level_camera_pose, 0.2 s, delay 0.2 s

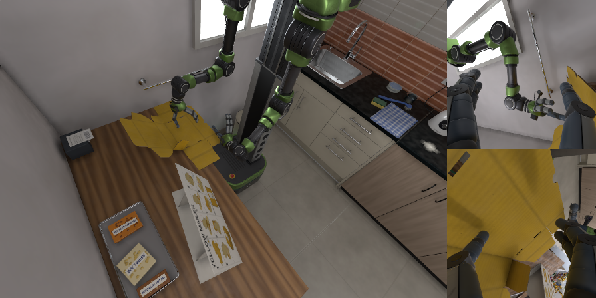R -122 938 842, 43 86 -26, 90 -43 7, 110, tips 0 -64 146, 12 63 147, -12 63 147. L 80 900 829, -35 -34 87, -53 84 11, 126, tips 0 75 145, 12 -74 147, -12 -74 147. Base. Camera 1834, 9 81 58, 99 -11 0
R470734460543586474590457507110t500500500i500500500m500500500 L520725457465466587447584511126t500500500i500500500m500500500 B500500500

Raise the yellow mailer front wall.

R464732463560573533565432535111t500499500 L516741460448455572439579505126t500501499
